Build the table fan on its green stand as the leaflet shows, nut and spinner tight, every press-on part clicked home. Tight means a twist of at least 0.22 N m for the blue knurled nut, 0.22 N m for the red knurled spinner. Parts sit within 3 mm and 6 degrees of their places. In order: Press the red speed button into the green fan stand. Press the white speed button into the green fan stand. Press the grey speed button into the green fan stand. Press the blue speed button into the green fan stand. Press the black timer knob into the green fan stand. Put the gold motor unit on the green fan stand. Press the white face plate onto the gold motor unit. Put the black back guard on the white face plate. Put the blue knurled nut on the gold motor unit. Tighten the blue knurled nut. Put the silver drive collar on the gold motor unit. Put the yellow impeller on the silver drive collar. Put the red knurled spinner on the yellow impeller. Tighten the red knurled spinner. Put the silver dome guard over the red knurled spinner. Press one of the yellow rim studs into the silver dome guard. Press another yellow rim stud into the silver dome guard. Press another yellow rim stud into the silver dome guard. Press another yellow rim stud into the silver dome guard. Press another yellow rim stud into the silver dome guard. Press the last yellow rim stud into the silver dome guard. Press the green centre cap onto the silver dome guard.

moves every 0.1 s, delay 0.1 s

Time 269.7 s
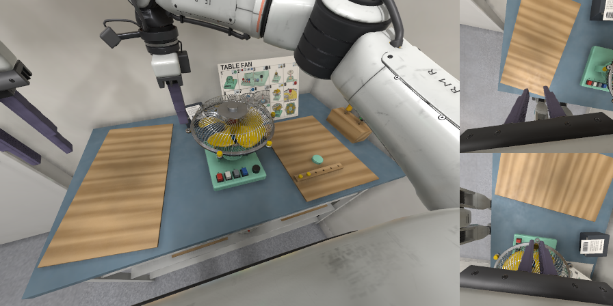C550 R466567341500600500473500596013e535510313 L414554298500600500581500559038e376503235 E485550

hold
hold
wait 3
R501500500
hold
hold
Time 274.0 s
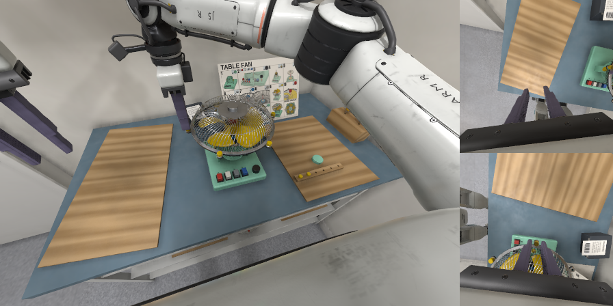C550 R467569342500600500473500596023e536511314 L414554298500600500581500559038e376503235 E485550

R544463496498502504500
R557478495498502504500
R564491494498502505500
R565501493498502505500
R565509493498502504500
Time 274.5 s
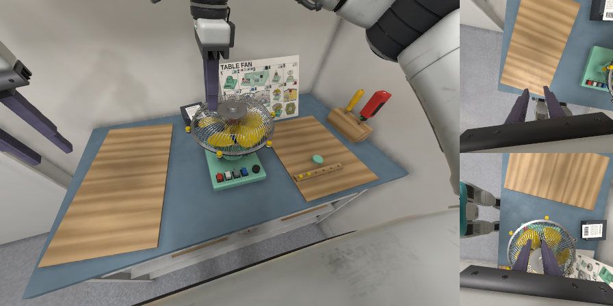C550 R495553339491600499476499597026e574507315 L414554298500600500581500559038e376503235 E485550

R564514493498502504500
R563517493498502504500e565519477
R563520493498502504500e561520471
R562523493497502504500e556522466
R561525494498502504500
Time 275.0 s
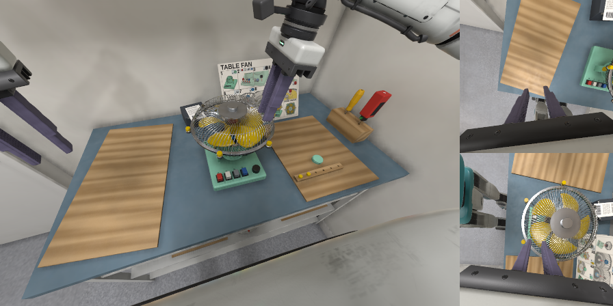C550 R530561336481598498480499598026e609518301 L414554298500600500581500559038e376503235 E485550

R559529494498502504500
R556532494498502504500
R552538495499501504500
R548543496499501503500
R541548496499502502500
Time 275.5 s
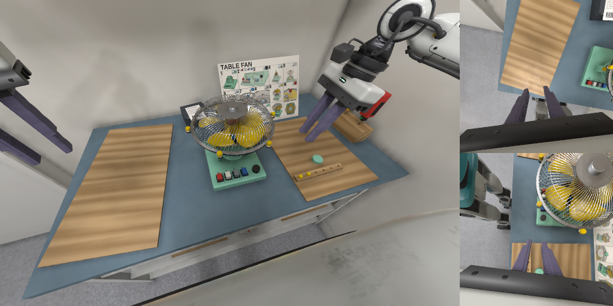C550 R558577333473596496483500599026e627528282 L414554298500600500581500559038e376503235 E485550

R534553496499501502500
R524557498500501502500
R515557499
R507545499
R502530500
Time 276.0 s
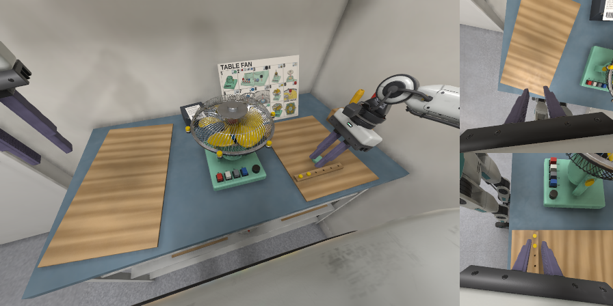C550 R575609331469595495485501599026e632532270 L414554298500600500581500559038e376503235 E485550

R500515500
hold
R500500500
hold
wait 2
R499509500
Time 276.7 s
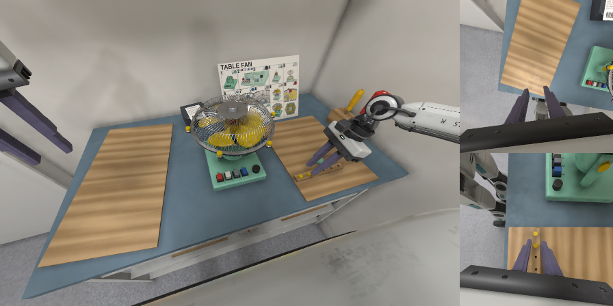C550 R575615331469595495485500599026e632533271 L414554298500600500581500559038e376503235 E485550

R499517500
R499519500
R499516500
R500509500
R500503500
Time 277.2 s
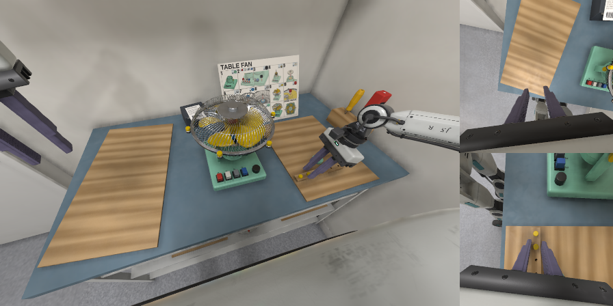C550 R575623331469595495485500599026e631534273 L414554298500600500581500559038e376503235 E485550

hold
R500500500500500500474
hold
hold
hold
hold
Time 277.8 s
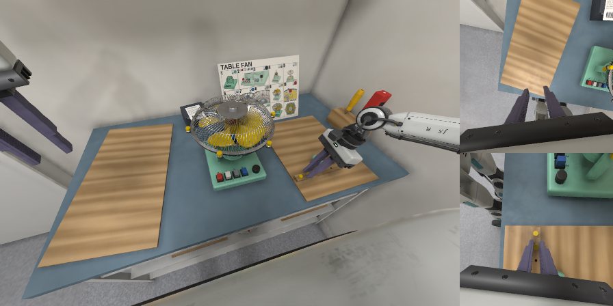C550 R575623331469595495485500599014e631534273 L414554298500600500581500559038e376503235 E485550

hold
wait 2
R500487500
R500472500
R498456501
R495445502500501500500
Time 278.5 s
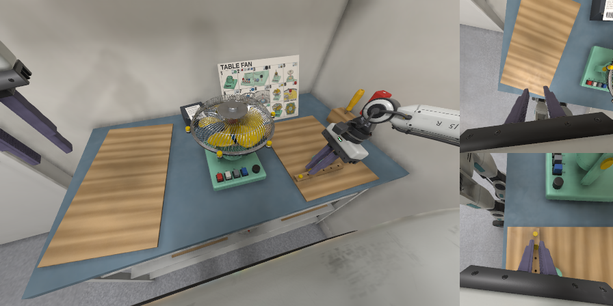C550 R574612332469595496486499599013e632533270 L414554298500600500581500559038e376503235 E485550

R490440505499502500500
R485440507499504500500
R478442511499505500500e492492519 Le500500500
R471445514499507500500
R465450518500509500500
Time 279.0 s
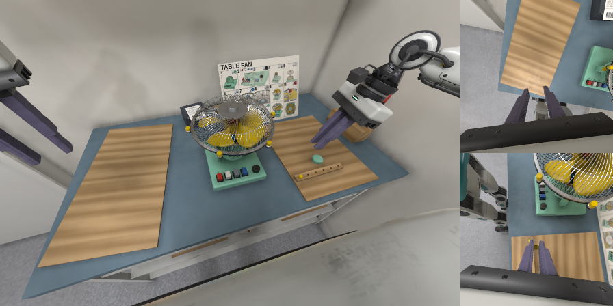C550 R566582336469595498493500600013e631530274 L414554298500600500581500559038e376503235 E485550

R459457519500510500500
R454463522500511500500
R450469525500513500500e469482537
R448475526501514501500e466481534
R447479526501514501500e462482532
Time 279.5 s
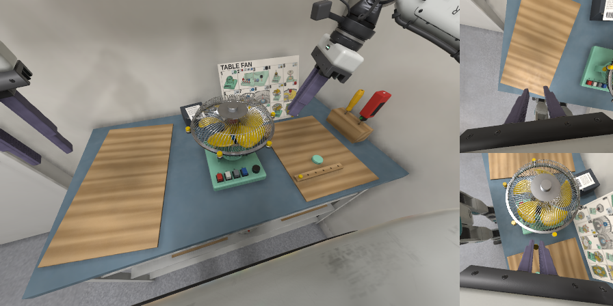C550 R539560349470595505517501599013e613520298 L414554298500600500581500559038e376503235 E485550

R445484527501514501500e458484530
R444487528501514500500e452482528
R444490528501514500500
R443491528501515501500
R443494529501515501500
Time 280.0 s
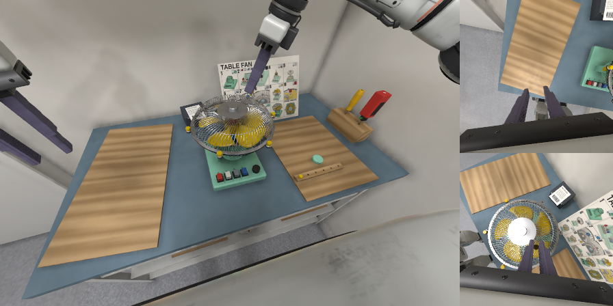C550 R508552363472595512543501590013e585511313 L414554298500600500581500559038e376503235 E485550

R443496529502515500500
R443501529502515500500
R444507528502514501500
R451520526501513500500
R460530522501511500500
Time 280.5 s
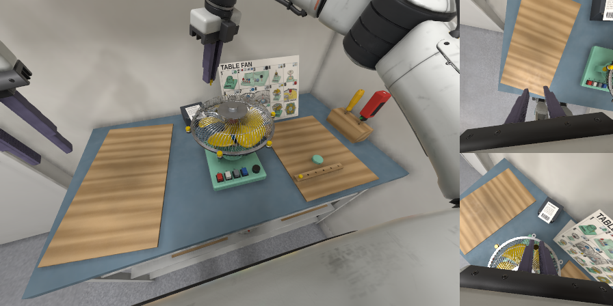C550 R480553377476595518564501577013e555508317 L414554298500600500581500559038e376503235 E485550

R476531514
R492526507502502501500
R501515503
R502506501
R500502500
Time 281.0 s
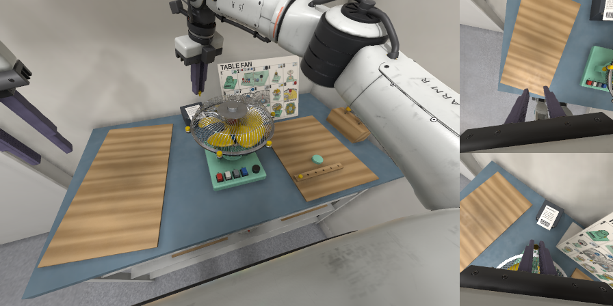C550 R471566382478595522570500571013e540514316 L414554298500600500581500559038e376503235 E485550

hold
hold
hold
R504506497
R508511493
R509513493
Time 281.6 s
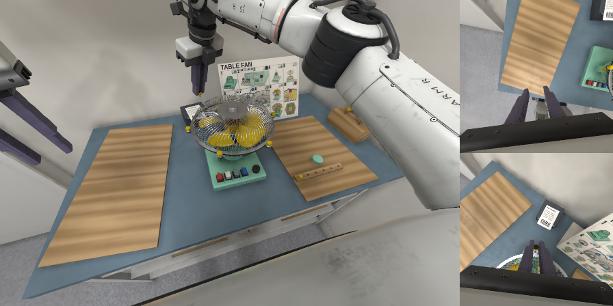C550 R472568381478595522570500571013e545515317 L414554298500600500581500559038e376503235 E485550

R507511494
R504507496
R502505498
R500505500
R500506500
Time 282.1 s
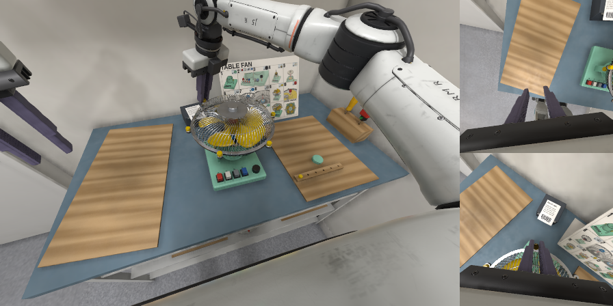C550 R475572378478595522570500571013e549517318 L414554298500600500581500559038e376503235 E485550

R500507500
R500510500
R500511500
R500511499
R500512500499500499500
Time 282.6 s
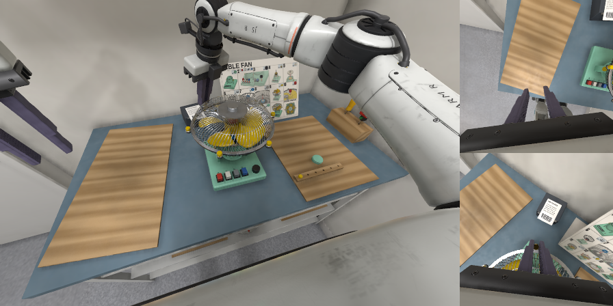C550 R475575379477595523570500571013e550519319 L414554298500600500581500559038e376503236 E485550

R500511500
R500506499
R500502499
R500499499
R500497499
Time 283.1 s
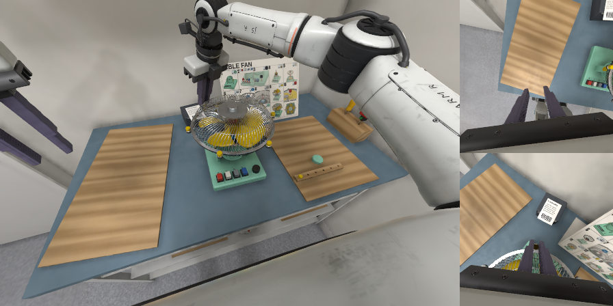C550 R475575379478595522570500571013e550518319 L414554298500600500581500559038e376503235 E485550

hold
hold
R500500500
hold
hold
hold
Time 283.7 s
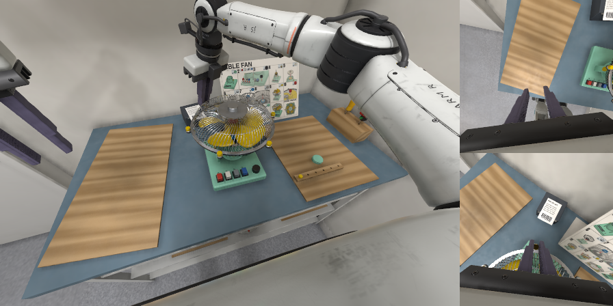C550 R475575379478595522570500571013e549518319 L414554298500600500581500559038e376503235 E485550

R500499499500500500510
hold
hold
R501500500
hold
hold
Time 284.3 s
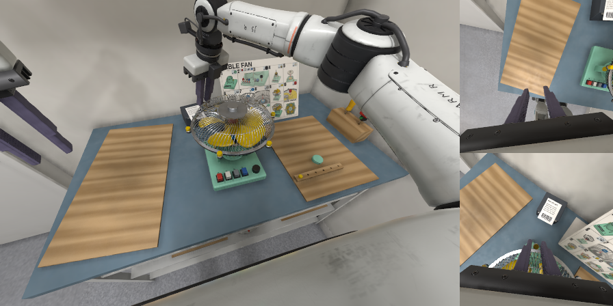C550 R475575378478595522570500571023e550518319 L414554298500600500581500559038e376503235 E485550

hold
R500485499
R504469498500500500503
R519460494500501500500
R537462489
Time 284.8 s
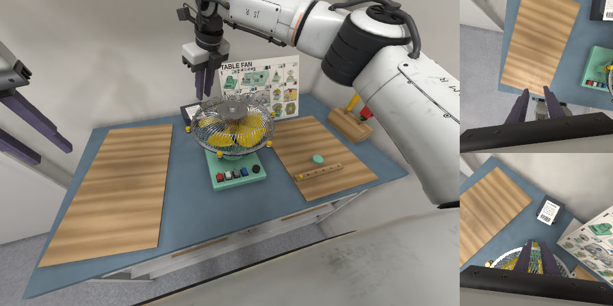C550 R479564377478595522570500571027e553513318 L414554298500600500581500559038e376503235 E485550

R551473485500502500500
R560487482
R563498480499502500500
R563502478499502500500
R562504474499502499500
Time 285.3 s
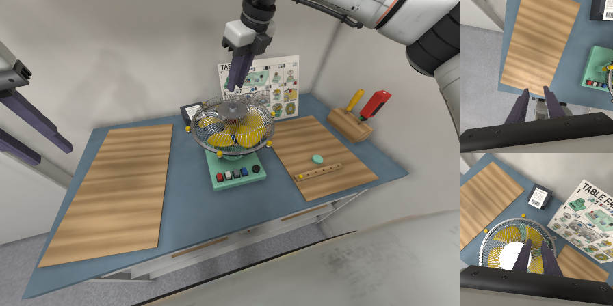C550 R510556368478595524573500568026e587511313 L414554298500600500581500559038e376503235 E485550

R561504471498502499500
R559504468498502500500
R557504466499503500500
R556505462
R553508460499502499500
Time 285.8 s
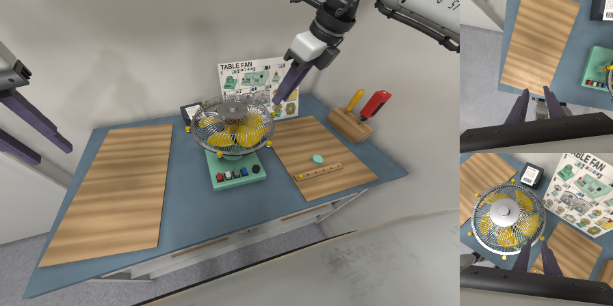C550 R539558352479595525576500565026e611516299 L414554298500600500581500559038e376503235 E485550

R549519462498502499500
R543533466498502499500
R534547472
R526556479499501500500
R517562486
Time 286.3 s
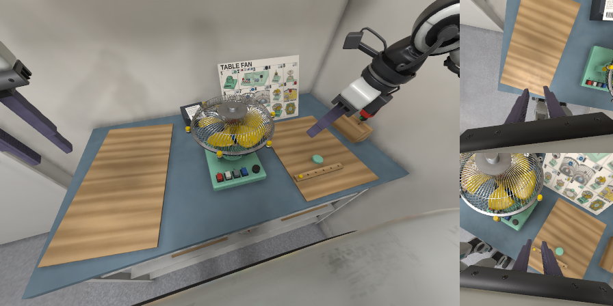C550 R564578333480595524578500563026e633530269 L414554298500600500581500559038e376503235 E485550

R511564491
R507564494
R504560496
R501547498
R500531500
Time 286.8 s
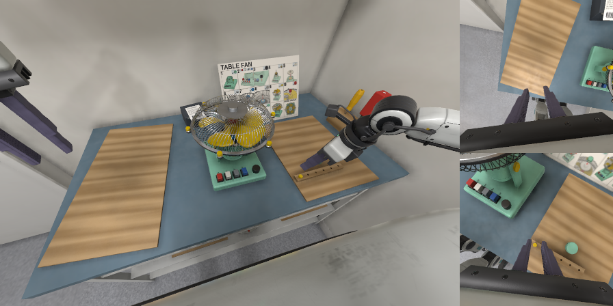C550 R567609330481595524578500563026e635532263 L414554298500600500581500559038e376503235 E485550

R500515500
hold
R500500500
hold
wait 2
R500508500
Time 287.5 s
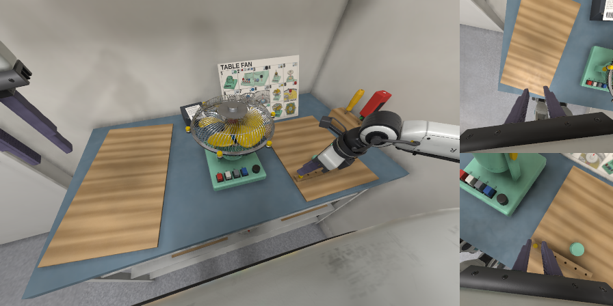C550 R567615330480595524578500563026e634532265 L414554298500600500581500559038e376503235 E485550

R499517500
R499519501
R500517500
R500510500
hold
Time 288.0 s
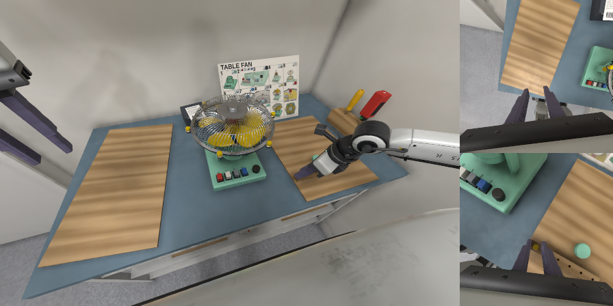C550 R567623330480595524578500563026e633533268 L414554298500600500581500559038e376503235 E485550

hold
R500500499500501500474
hold
hold
hold
